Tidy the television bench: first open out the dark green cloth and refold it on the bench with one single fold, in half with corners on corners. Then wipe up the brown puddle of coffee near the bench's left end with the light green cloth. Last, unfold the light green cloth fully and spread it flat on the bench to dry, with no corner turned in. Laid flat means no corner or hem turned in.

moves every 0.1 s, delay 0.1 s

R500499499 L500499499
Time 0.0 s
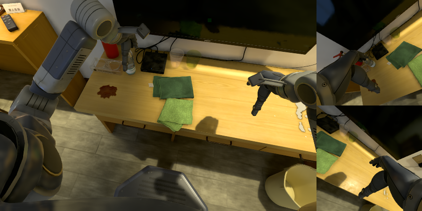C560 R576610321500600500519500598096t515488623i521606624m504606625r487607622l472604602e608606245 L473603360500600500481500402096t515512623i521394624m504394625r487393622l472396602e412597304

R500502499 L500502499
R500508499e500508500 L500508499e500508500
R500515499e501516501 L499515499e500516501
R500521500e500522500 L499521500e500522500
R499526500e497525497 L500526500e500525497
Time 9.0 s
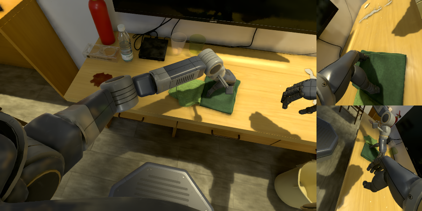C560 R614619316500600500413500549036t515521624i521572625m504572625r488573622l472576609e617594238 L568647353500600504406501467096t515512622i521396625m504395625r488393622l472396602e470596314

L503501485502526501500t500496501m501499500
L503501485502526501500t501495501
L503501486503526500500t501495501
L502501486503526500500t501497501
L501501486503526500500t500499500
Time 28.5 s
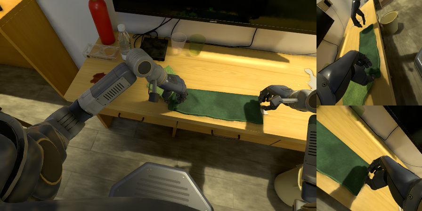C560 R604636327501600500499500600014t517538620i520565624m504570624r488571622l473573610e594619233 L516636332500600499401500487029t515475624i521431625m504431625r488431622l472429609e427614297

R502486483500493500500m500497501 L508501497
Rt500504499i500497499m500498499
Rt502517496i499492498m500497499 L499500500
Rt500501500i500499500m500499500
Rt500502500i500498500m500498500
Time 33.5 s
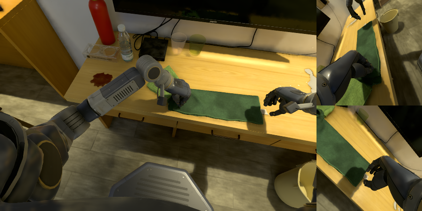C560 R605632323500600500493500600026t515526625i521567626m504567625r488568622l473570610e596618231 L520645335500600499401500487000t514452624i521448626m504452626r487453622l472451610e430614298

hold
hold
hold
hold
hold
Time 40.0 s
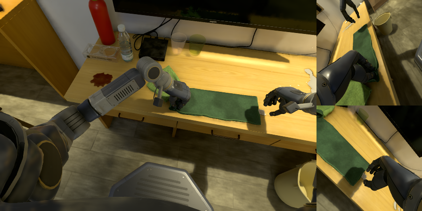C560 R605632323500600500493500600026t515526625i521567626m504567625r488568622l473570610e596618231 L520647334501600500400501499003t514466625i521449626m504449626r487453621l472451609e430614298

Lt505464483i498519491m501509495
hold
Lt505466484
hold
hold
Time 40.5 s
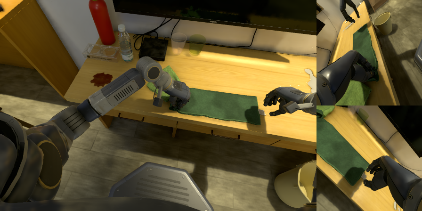C560 R605632323500600500493500600026t515526625i521567626m504567625r488568622l473570610e596618231 L520647334500600500400500499000t514463624i520448626m504449625r487453621l472451609e430614298

hold
L501498501
L502491502
L502487502
L502484501
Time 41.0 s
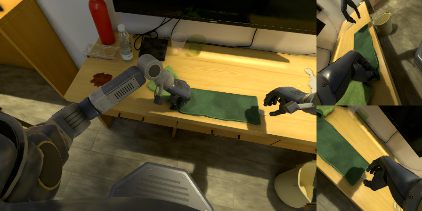C560 R605632323500600500493500600026t515526625i521567626m504567625r488568622l473570610e596618231 L520645335500600500400500499000t514462624i520448626m504449625r487453621l472451609e430614299

L502484502
L502486502
L501491501
hold
hold
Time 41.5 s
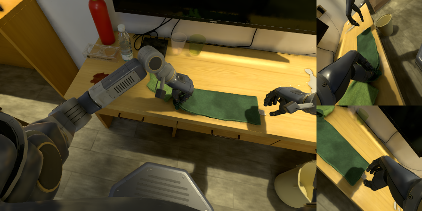C560 R605632323500600500493500600026t515526625i521567626m504567625r488568622l473570610e596618231 L521638336500600500400500499000t514462624i520448626m504449625r487453621l472451609e431611303

hold
hold
hold
hold
hold
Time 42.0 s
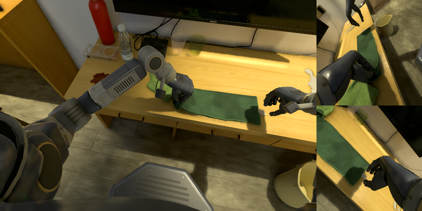C560 R605632323500600500493500600026t515526625i521567626m504567625r488568622l473570610e596618231 L521638336500600500400500499000t514462624i520448626m504449625r487453621l472451609e431611303

hold
hold
R481507502500503500500 Lt505470486i499519492
R463515504500505500500 Lt504474489i500516493m500507496
R459518504500505500500 Lt503478491i499514494m500506497
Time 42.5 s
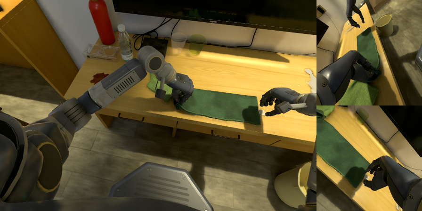C560 R599635324500600500496500600026t515526625i521567626m504567625r488568622l473570610e593620231 L521638336500600500400500499000t515461624i523448626m504449625r487453621l472451609e431611303

R465519503500505500500 Lt502483493i496512495
R476520502 Lt501485495i495511496m501504499
R488519501e483507496 Lt502487495i496511496
R496517500e488504495 Lt502487496
R499514500e490503496 L499499499t503487496
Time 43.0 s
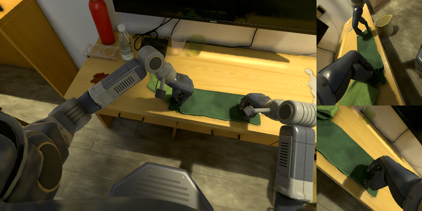C560 R586646325500600500502500600026t515526625i521567626m504567625r488568622l473570610e579627230 L521638336500600500400500499000t513460624i521448626m504449625r487453621l472451609e431611303

R499508500e494502498 L495500500t503488496i499510496
Rt501501500e498502499 L492500501
R500506500500500500500 L492500501
L493500500
Rt502501500 L493500500
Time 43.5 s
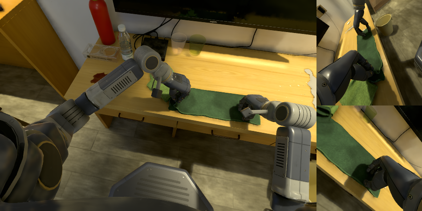C560 R586647326501600500502500600026t514526624i521567625m504567625r488568622l473570610e578627230 L518638336500600500400500499000t514461624i521449626m504449626r487453621l472451609e430611302

Ri500501500 L494500500
L495499500
L496499500
hold
Rt503502500
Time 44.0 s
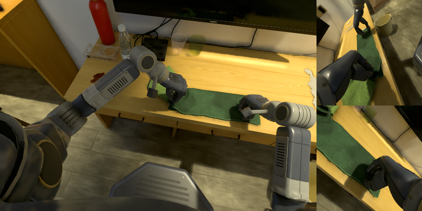C560 R586647326501600500502500600026t514526624i521567625m504567625r488568622l473570610e578627230 L516638337500600500400500499000t514461624i521449626m504449626r487453621l472451609e428612300

Ri501501500 L500500500
hold
R500503499 L501499501500499500500t503484494i499510496m500506497e498497503
R500491499i500501500 L505494503500496500500t504474489i498516493m501508496
R501478499 L508488507500493500500t505468484i498520491m501510495
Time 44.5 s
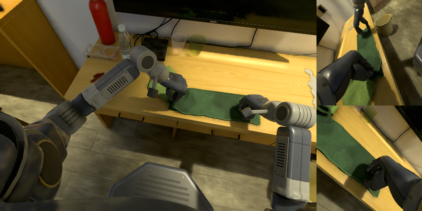C560 R586647325501600500502500600026t515527624i522568625m504567625r488568622l473570610e578627229 L516638337500600500400500497000t514461624i521449626m503449626r487453621l472451609e428611301

R505473498501497500500 L509484511500488500500t505467484m501510495
R508477497500494500500t499499500i500499500 L508482515501484500500i495517492
R510481497500492500500t498499500 L508481518501483500500i497519491
R511484496500492500500 L507481520500482500500
R511486496500492500500 L506483522500481500500
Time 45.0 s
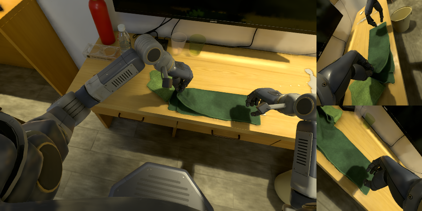C560 R590635324501600500492500600025t516527624i521567625m504567625r488568622l473570610e588623232 L520629345500600500404500471000t512459624i521450626m503450626r487453621l472451609e431608306

R511489497500492500500r500499500l500499500e517489499 L505486522500481500500
R510492497500492500500m500499500 L504490523501482500500t507468484
R508495497500492500500m500499500 L503495525501482500500
R507497498500492500500t500504499i499498499 L503498526500481499500
R507498498500492500500t500501500i500499500m500499500r500499500l500499500 L503499526500481499500
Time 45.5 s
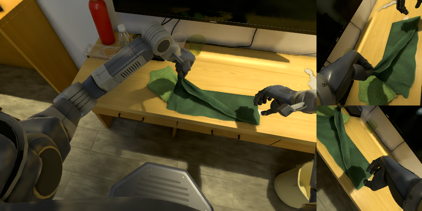C560 R595631323501600500477500597025t515527624i521567625m504567625r488567622l473569610e596618232 L523624358500600500420500439000t512459624i521450625m502450626r487453621l472451609e437603312

R506498498500493500500t500503500i500499500 L503502526501482500500e511492508
R505498498500493500500t501508498i500497499m500498499 L502506526502482500500
R504498499500494500500t500499500i500500501m500499500 L501512526502482499500t507468484m502511495
R503499499500494500500i500501501m500501500 L501518526502482498500
R502499499500494500500 L500521526503481499500
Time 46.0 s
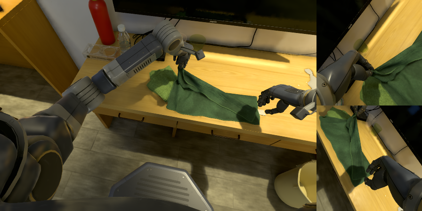C560 R598630322500600500464500593019t515531623i521565625m504565625r488566622l472568610e599615232 L524628373501600501447502416000t511459624i521450625m501450626r487453621l472451609e443600315

R501499499500495500500t500498501m500501500 L500522525503482499500i498520490
R500500499500495500500 L501522521503485499500
R500500499500495500500 L500522518503487499500t508468484
R500499500500495500500 L500522516503489499500
R499499500500495500500 L500520513503490499500
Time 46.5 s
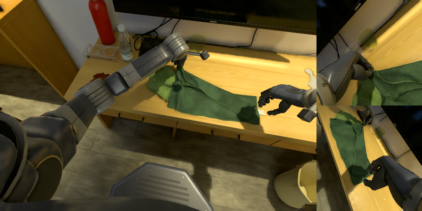C560 R599630322500600500455500589023t515528625i521566626m504566625r488566622l472568610e601614233 L525640386502600506474506404000t511459624i521450626m501450626r487453621l472451609e451602314

L499512507
hold
L499499500501500500500
hold
hold
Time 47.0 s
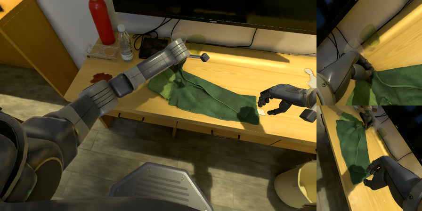C560 R599630322500600500452500588023t515528625i521566626m504566625r488566622l472568610e602613233 L525645389502600509480509402000t511459624i521450626m501450626r487453621l472451609e454602314

hold
hold
hold
R499499499
hold
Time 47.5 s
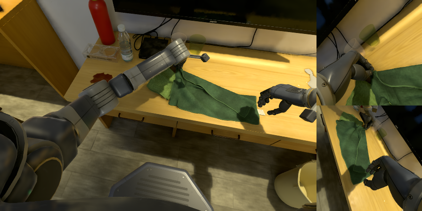C560 R599630322500600500452500588023t515528625i521566626m504566625r488566622l472568610e602613233 L525645389502600509480509402000t511459624i521450626m501450626r487453621l472451609e454602314

hold
R494504502500507500500m500499500
R488509504500513500500i500499500
R486510505500515499500
R487510505501516499500t500501500r500499500l500499500e485511497
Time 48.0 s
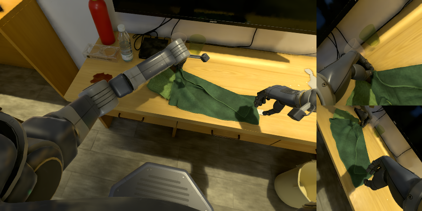C560 R596633323500600500463500593023t515528625i521565626m504565625r488566622l472568610e599616233 L525645389502600509480509402000t511459624i521450626m501450626r487453621l472451609e454602314

R486510505501516500500
R487510505500516500500
R488512505500516500500
R489513504500514500500
R492515502500509500500
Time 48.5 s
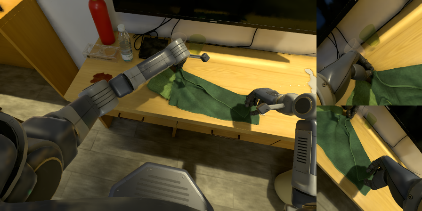C560 R589639326500600500493500600021t515529625i521565626m504565625r488565622l472568610e589622232 L525645389502600509480509402000t511459624i521450626m501450626r487453621l472451609e454602314

R495517501
R498516501
R499514500
R500508499
hold
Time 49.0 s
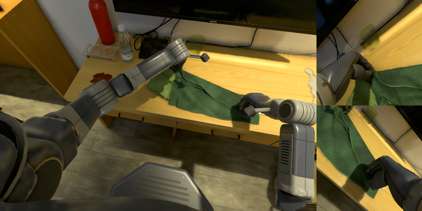C560 R588647327500600500498500600021t515529624i521565626m504565625r488565622l472568610e581626230 L525645389502600509480509402000t511459624i521450626m501450626r487453621l472451609e454602314

Rt500505500i500494500m500496500r500495500l500494500
hold
R500502499500500500500t500505500i500494500m500495500r500495500l500494500
Rt500505499i500493499m500495500r500495500l500494500
Rt500505499i500493499m500495500r500495500l500494500
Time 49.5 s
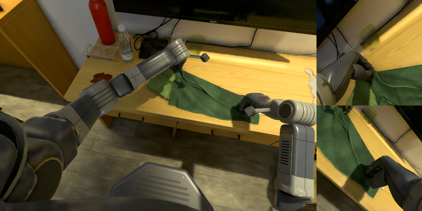C560 R588647327500600501498499600012t515533625i521560626m504561625r488560622l472561610e581626230 L525645389502600509480509402000t511459624i521450626m501450626r487453621l472451609e454602314

Rt500505500i500493499m500495500r500495500l500494499
Ri500494500m500495500r500495500l500494499
Rt500505500i500494500m500495500r500495500l500494500
Rt500506500i499492499m500495500r500495500l501495500
Rt500507500i499493498m500494500r500495500
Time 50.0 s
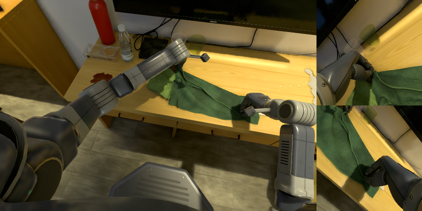C560 R588647327500600501498499600001t515537625i522552626m504554626r488551622l472550609e581626230 L525645389502600509480509402000t511459624i521450626m501450626r487453621l472451609e454602314

Rt500503499m500494499
Rt501511497i499495498m500497498
Rt502524491i499488495m501494496
R500503499t504535484i498483492m501491495
Rt504536482i498482491m501489494
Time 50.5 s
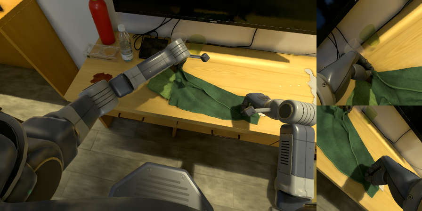C560 R588647327500600501498499600000t515541625i521547625m504552626r488547622l473549609e581626230 L525645389502600509480509402000t511459624i521450626m501450626r487453621l472451609e454602314

Ri497484492
Rt506529484m501490495
Rt507524486
hold
R500501499
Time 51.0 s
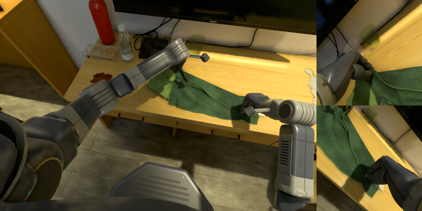C560 R588647327500600501498499600000t512550622i521546624m503551625r488547622l473549609e581626230 L525645389502600509480509402000t511459624i521450626m501450626r487453621l472451609e454602314

R501495502
R502489504
R502486505t506524487
R501485504
R502485504
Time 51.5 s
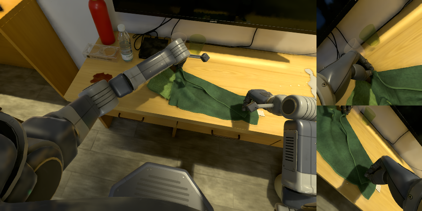C560 R588643329500600500498500600000t512550622i521546624m503551626r488547622l473549609e585624232 L525645389502600509480509402000t511459624i521450626m501450626r487453621l472451609e454602314

R501486504
R501492502t504510496i499496498m501495497r500504500l500504500
Rt504509496
Rt504511495i498495497m501494497e503498499
R499499500m501494497
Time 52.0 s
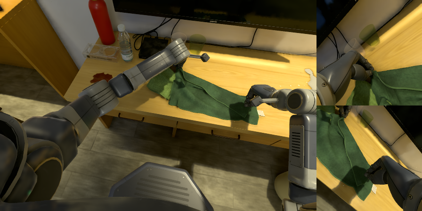C560 R589639330500600500498500600000t512550622i522548625m503552626r488551622l473552609e589622235 L525645389502600509480509402000t511459624i521450626m501450626r487453621l472451609e454602314

Rt503506497i500496499m500496498
Rt503499500i501500501m500497499
Rt502496501i502502501m500499500
Rt501494501i501503501
hold
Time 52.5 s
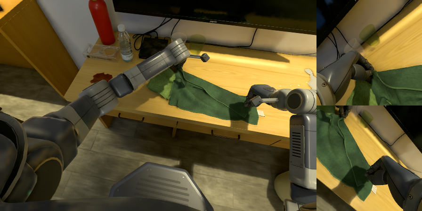C560 R589639330500600500498500600000t512548622i522548625m503552626r488551622l473553609e590622235 L525645389502600509480509402000t511459624i521450626m501450626r487453621l472451609e454602314

Rt501496501
Rt501498500i501502501
hold
Rt500498500 L499500500t507470485i498519491
L499501501499499500500t506480492i499511495m503505496r500496501l500496500
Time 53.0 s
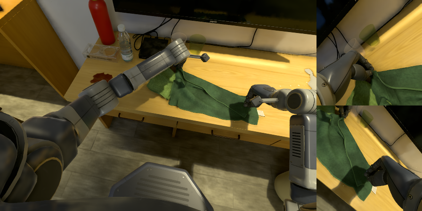C560 R589639330500600500498500600000t512547621i523548625m503552626r488551622l473553609e590622235 L525645389502600509480509402000t511459624i521450626m501450626r487453621l472451609e454602314

L500502502t504496498i500497500m502499498r500492501l500494500
L500502503499500500500t504506501i500490501m501491500r500492500l500490500
L500501504t503506501i498493500m502495499r500493500l500493500
L500501505498500500500t503511501i498493499m502493499r500492500l500494500
R499500499t500498500i501501500m499500500l500501500 L501500506t501507500i500496499l500494500
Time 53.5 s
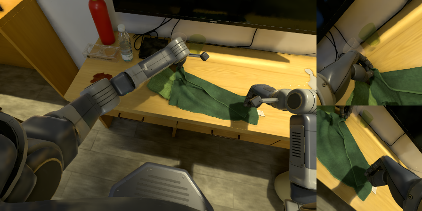C560 R589639330500600500498500600000t512546621i523550626m503552626r488551622l473553609e590622235 L525646391501600507481507402006t515463624i521442626m504442626r487443622l472441609e455601314

R498501498t500494501i501504501m499503500r500502500l500503500 L500500507498500501500t500505500i500496500m500496500r500495500l500494500
R497501497t499488502i501509502m499508501r500507500l500506500 L501493505498502501500t499504500i501496500m499496500r500495500l500494500e504489507
R497501496t499486502i501512502m500510501r500507499l500506500 L502476497497507501500i500497500e497488508
R498502496t500490501i500508500m500508500r500508500l500507500 L503466487497512501500t500503500i500497500m500497500r500497500l500497500e492491507
R498502496t501493501i499507499m501506499r500507500l500508500 L507472475498515500500t500502500
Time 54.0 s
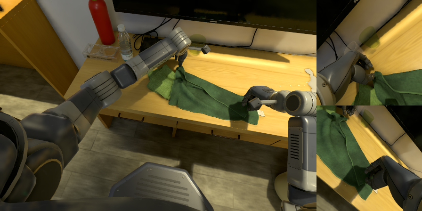C560 R588639329500600500498500600012t512534623i525560627m502560627r488558621l473559609e588623234 L526640392500600501474501403021t515471624i521435625m504435625r487435622l472433609e457596317

R499502497t502495501i499505499m501505499r500506500l500507500 L510482467499517500500t500502500i500498500m500497500r500498500l500498500
R499503498t502495501i498505500m501505500r500506500l500507500 L511489462500518500500t500502500m500498500r500498500
R499504499t501495501i498505500m501505500r500506500l500506500 L512491460500518500500t500503500i500497500m500498500r500497500l500497500
R500505499t501495500i498504499m501504500r500505500l500505500 L512492460499517500500i500498500
R500506499 L513495461499517500500m500498500
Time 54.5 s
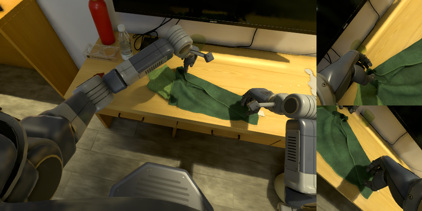C560 R588642328500600500498500600028t514525624i522568626m504568626r488568621l473570609e586624233 L532631372500600501444501417027t515474624i521432625m504432625r487431622l472430609e450600315

R500507499t501499500 L512500462500518500500m500499500e494506496
R499508500 L512504463500518500500t500501500i500499500m500499500e494506496
R499509500m500500499 L511507464499517500500e497507494
R500509499 L511509464499517500500r500499500l500499500e498508493
R500507499 L512510464500518500500
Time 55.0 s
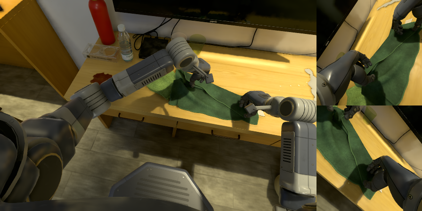C560 R588646328500600500498500600031t515523624i521570625m504570625r488570621l473572609e584625232 L539633352500600500420500440030t515476624i521431625m504431625r487430622l472429609e447604312

R499505500 L512510464500518500500
L512510464500518500500
L510509470499514500500
L505504484499507500500
Rm500501501
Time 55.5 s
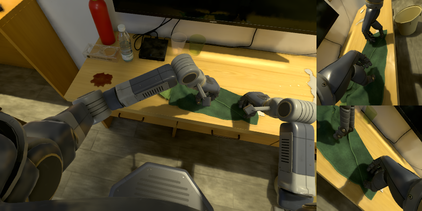C560 R588647329500600501498499600031t515523624i521570625m504570625r488570621l473572609e583626231 L546638334500600500406500467030t515476624i521431625m504431625r487430622l472428609e448608309

hold
Rt501504500i500496500m500496500r500496500l500495500 L500500500500500499500
Rm500495500 L500500500
Ri500495500m500495500r500496500l500495500 L499499500500500500500
R500504499t500505500i500495500m500495500r500496500l500495500
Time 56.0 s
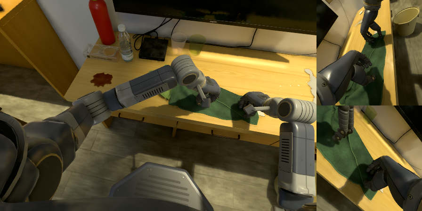C560 R588647329500600501498500600027t515524624i521567625m504566625r488567621l473568609e583625232 L546639334500600500405500468030t515476624i521431625m504431625r487430622l472428609e448608309

Ri500495500m500495500r500496500l500495500
Rt500505500i500495500m500495500r500495500l500495500 L500500500
Rt500505500i500495500m500495500r500495500l500495500
Rt500506500i500494500m500495500r500495500l500495500
Rt500507500i500494500m500495500r500495500l500495500
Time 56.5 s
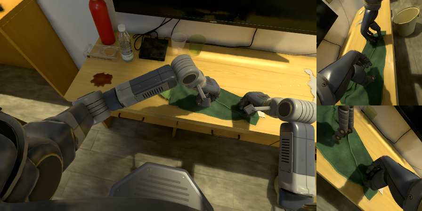C560 R588647329500600501498499600017t515527625i521560626m504559625r488559621l472560609e583625232 L546638334500600500405500468030t515476624i521431625m504431625r487430622l472428609e448608309

Rt501501500i500494500m500495500r500495500l500495500
Ri500493500m500494500r500495500l500495500
Ri500493499m500494500r500495500l500495500
Ri500492498m500494500r500495500l500495500
Rt501506499i499496499m500498499r500495500
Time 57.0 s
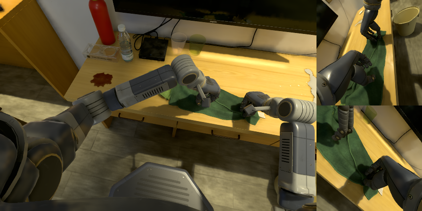C560 R588647329500600501498499600008t515528625i522551626m504551626r487552622l472552609e583625232 L546638334500600500405500468030t515476624i521431625m504431625r487430622l472428609e448608309

Rt502519495i498491497m500496498r500496500
Rt503531489i498485494m501493496
R500502500t504535485i498483491m501492495 L500500500
R501497502i499482491m501492495 L500503500
R501491503 L500505500
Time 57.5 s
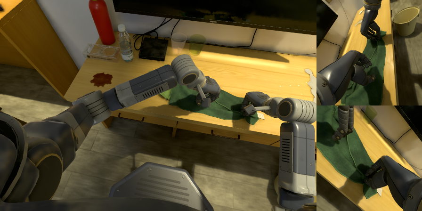C560 R588647329500600500498500600001t515533624i521549625m504549625r487547622l472549609e583625232 L546639334500600500405500468030t515476624i521431625m504431625r487430622l472428609e448608309

R501487504m500491496 L499505499
R501486504 L499505499
R501486503t504532486 L499505499
R501488503t504533485i498480490 L500504499
Rm503492496
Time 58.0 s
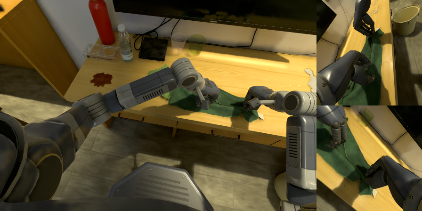C560 R589641331500600500498500600000t515535624i521550626m502547624r487547622l472549609e588623234 L545642334500600500405500468030t515476624i521431625m504431625r487430622l472428609e448609308

R500498500
Ri498479490 L499500500
hold
hold
L506500498500507500500r500501500
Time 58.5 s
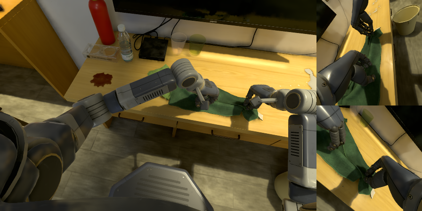C560 R589640331500600500498500600000t516535624i521550626m508548626r487547622l472549609e589622235 L546642334500600500405500468030t515476624i521431625m504431625r487430622l472428609e448610307

Rt502528489i498482492m497492496 L512500497500513500500t500499500l500501500
Rt502524491i498485493m497493496 L514501497500515500500t501495500i500503500m500501500r500501500e511488511
Rt501521492i498486494 L514501497500515500500t500498500i500502500m500502500r500502500l500502500
Rt501520493i498488495m499494497 L514501496500516499500t500497500i500502500r500506500l501506500
Rt502518494 L512502496500515499500t500501500r500501500l501501500
